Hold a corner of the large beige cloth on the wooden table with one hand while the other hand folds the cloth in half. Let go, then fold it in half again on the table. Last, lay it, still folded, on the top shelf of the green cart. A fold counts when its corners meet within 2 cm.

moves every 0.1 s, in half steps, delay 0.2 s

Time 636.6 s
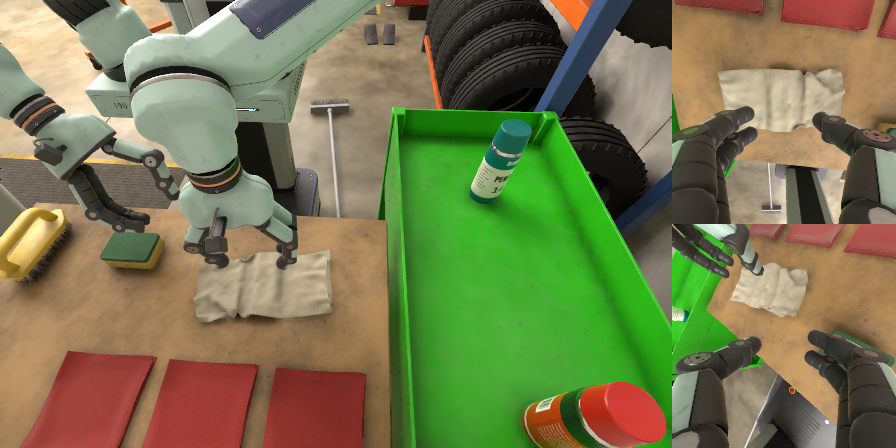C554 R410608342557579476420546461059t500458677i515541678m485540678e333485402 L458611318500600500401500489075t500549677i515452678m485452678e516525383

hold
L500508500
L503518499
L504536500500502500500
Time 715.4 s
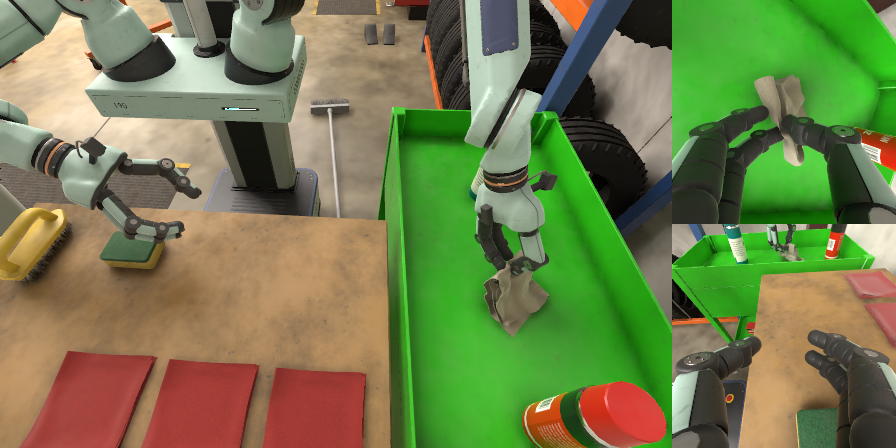C554 R420613344581557492484508402060t500458677i515541678m485541678e284582388 L572631324533589470533459415004t500508674i515471678m485491674e533513412

L508488492
L508488491
L510488487498500499500
L510490487
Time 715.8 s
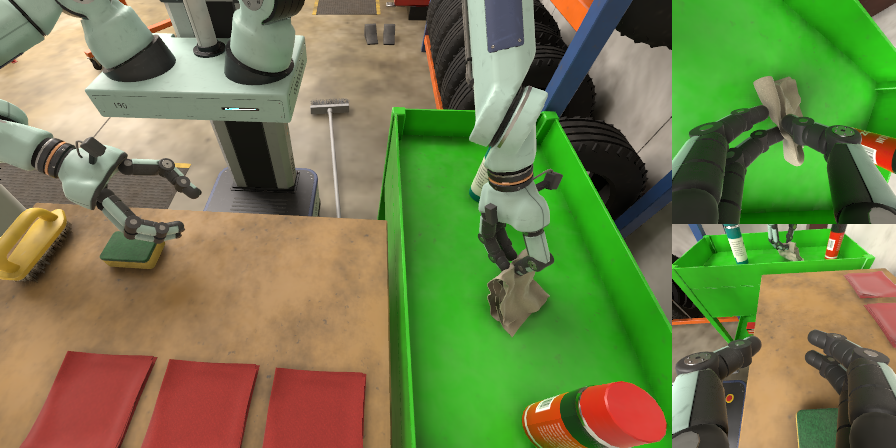C554 R420613344581557492484508402060t500458677i515541678m485541678e284582388 L573629323533589470533459415004t500508674i515471678m485491674e533513412

L507494488
L506498492
hold
hold
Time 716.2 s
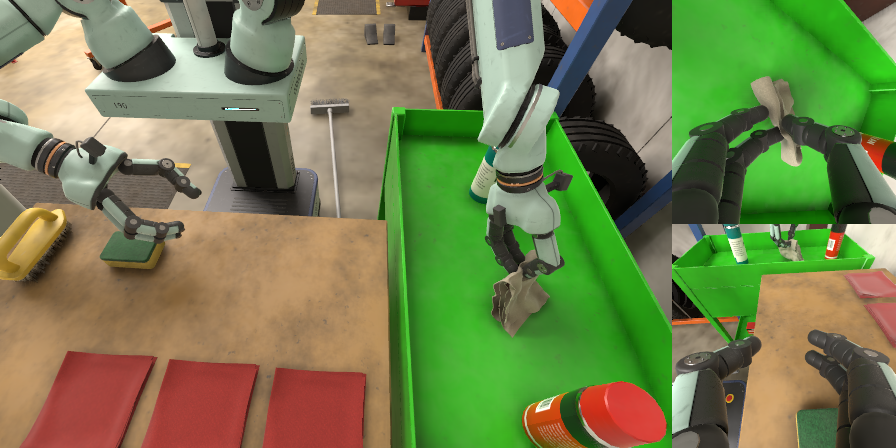C554 R420613344581557492484508402060t500458677i515541678m485541678e284582388 L575627320534589470533459415004t500508674i515471678m485491674e534514411

hold
hold
L496504505
L492508509
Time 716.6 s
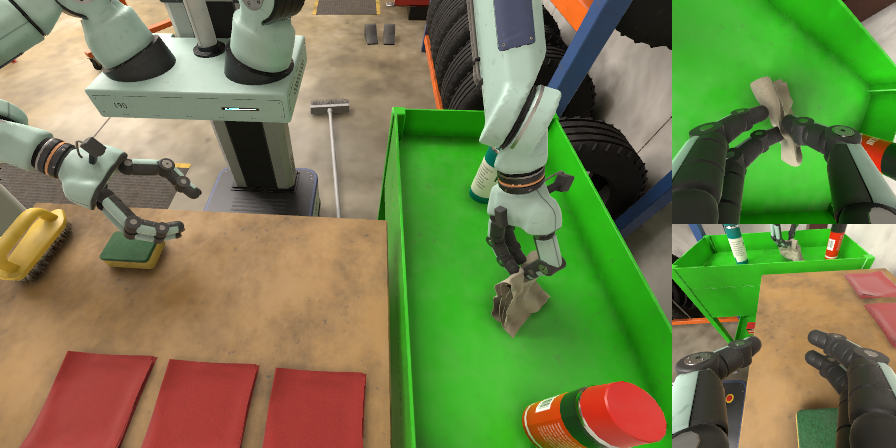C554 R420613344581557492484508402060t500458677i515541678m485541678e284582388 L575627320534589470533458415004t500508674i515471678m485491674e534514411

L486516518499498497500
L481522524497498497500
L477528529495500496500
L477528529
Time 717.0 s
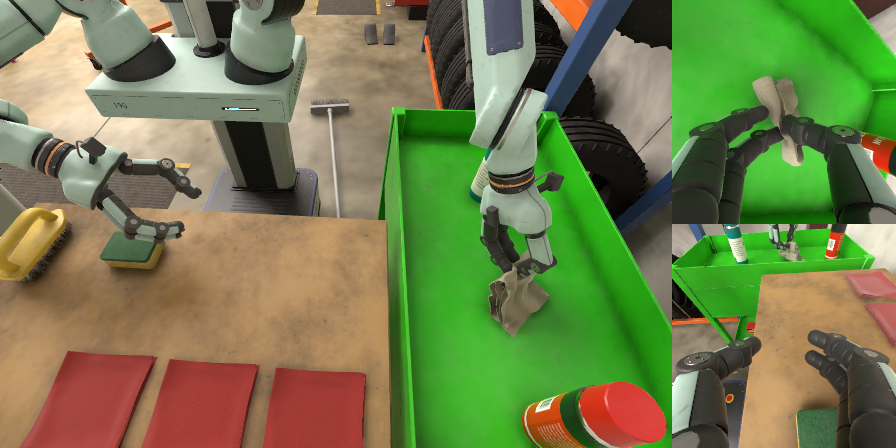C554 R420613344581557492484508402060t500458677i515541678m485541678e284582388 L573630322535589469533458416004t500508674i515471678m485491674e533513411

L476530527496498498500
L476528527497498497500
L478528525497498497500
L479524524
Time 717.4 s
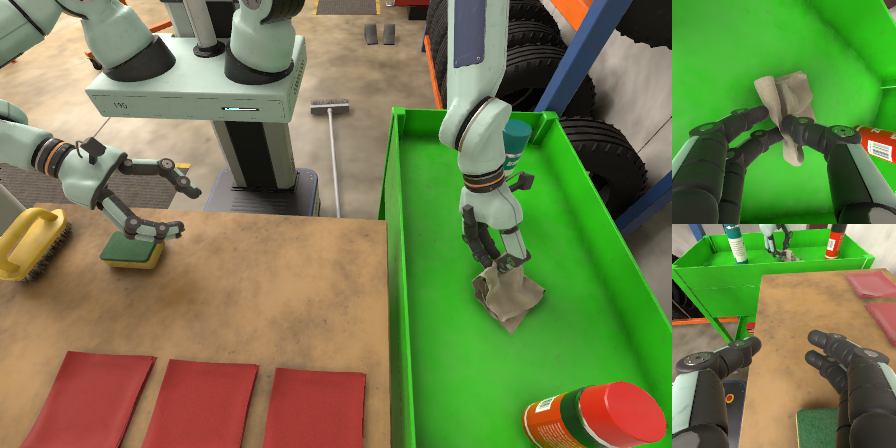C554 R420613344581557492484508402060t500458677i515541678m485541678e284582388 L568636328537587467533454417004t500508674i515471678m485491674e531511411

L484524522498500499500
L486520518497500497500
L490516513
L492510508
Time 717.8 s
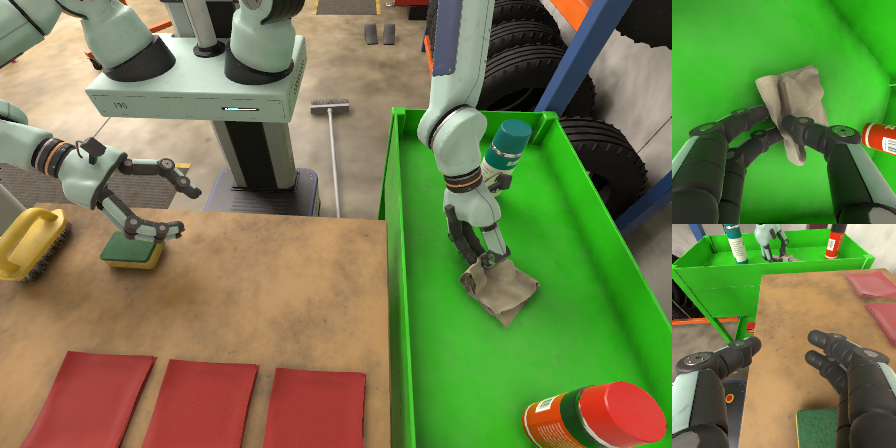C554 R420613344581557492484508402060t500458677i515541678m485541678e284582388 L564641333539585465532452418004t500508674i515471678m485491674e532511411

L497504503
hold
hold
hold
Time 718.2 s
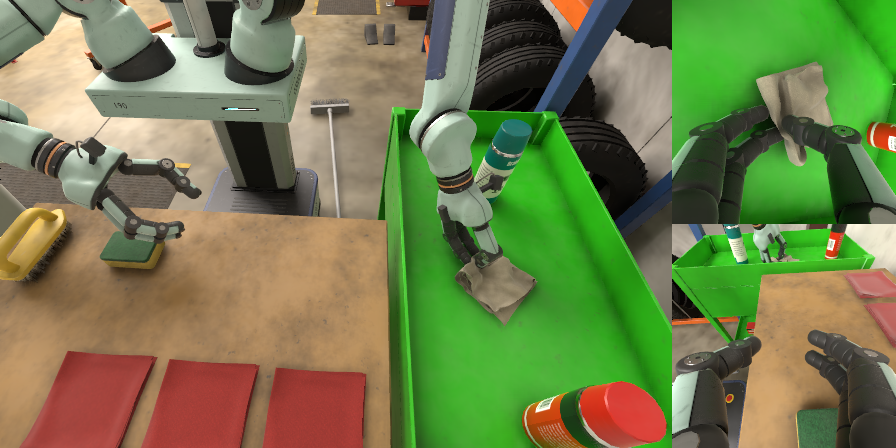C554 R420613344581557492484508402060t500458677i515541678m485541678e284582388 L563643334540585465532451419004t500508674i515471678m485491674e533513411

hold
hold
hold
L503496499
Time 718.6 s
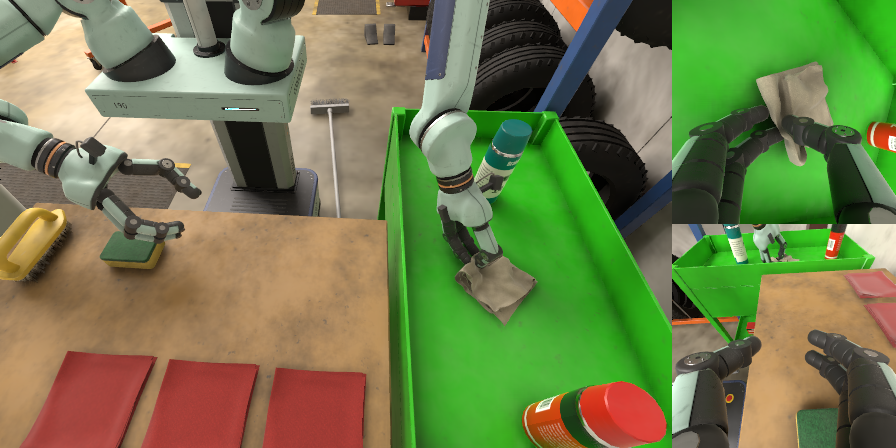C554 R420613344581557492484508402060t500458677i515541678m485541678e284582388 L563643334540585465532452419004t500508674i515471678m485491674e533513411

L505490493
L509482489501500503500
L513476484503500503500e490488498
L517470481505502504500e490488498
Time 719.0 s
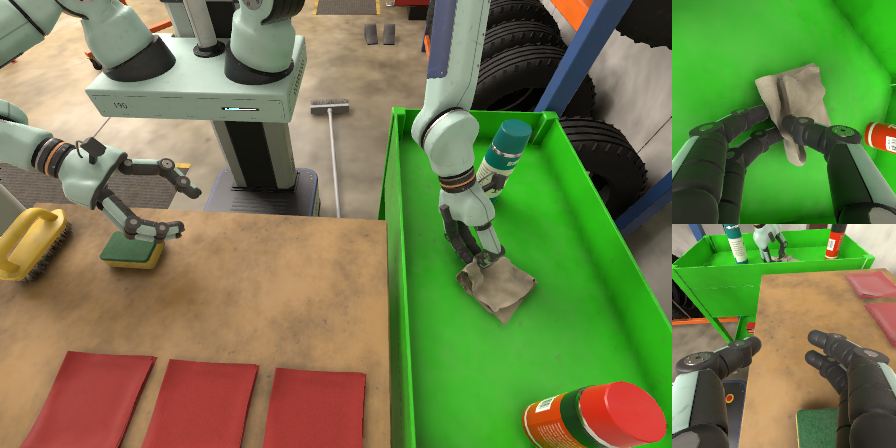C554 R420613344581557492484508402060t500458677i515541678m485541678e284582388 L563642334540585465532452419004t500508674i515471678m485491674e533512411

L518470477505502504500
L519466476503500503500
L518466477503500503500
L518468477
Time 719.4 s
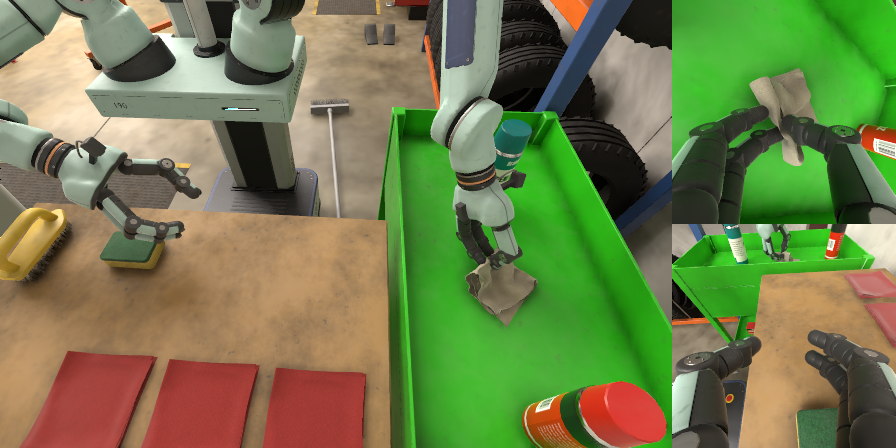C554 R420613344581557492484508402060t500458677i515541678m485541678e284582388 L567636329537587467533455417004t500508674i515471678m485491674e531510411

L518472479504502502500
L515474480
L516474483501500503500
L516474483
